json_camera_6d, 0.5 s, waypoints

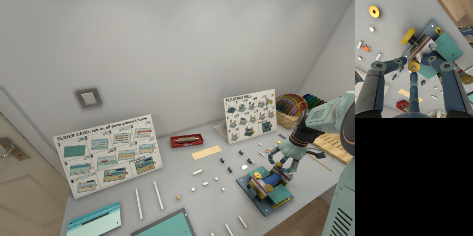R 472 212 619, 0 80 61, -84 33 -43, 36, tips 0 -26 147, 22 13 147, -23 13 147. Base. Camera 668, 0 -80 -60
{"arm": {"position": [0.472, 0.212, 0.619], "rotation": [0.546, 0.507, -0.667, -0.838, 0.332, -0.433], "gripper": 0.036, "thumb": [0.000, -0.026, 0.147], "index": [0.022, 0.013, 0.147], "middle": [-0.023, 0.013, 0.147]}, "base": [0.000, 0.000, 0.000]}

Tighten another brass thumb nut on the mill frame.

{"arm": {"position": [0.472, 0.212, 0.619], "rotation": [0.621, 0.474, -0.624, -0.784, 0.377, -0.494], "gripper": 0.025, "thumb": [0.000, -0.020, 0.147], "index": [0.017, 0.010, 0.147], "middle": [-0.018, 0.010, 0.147]}, "base": [0.000, 0.000, 0.000]}
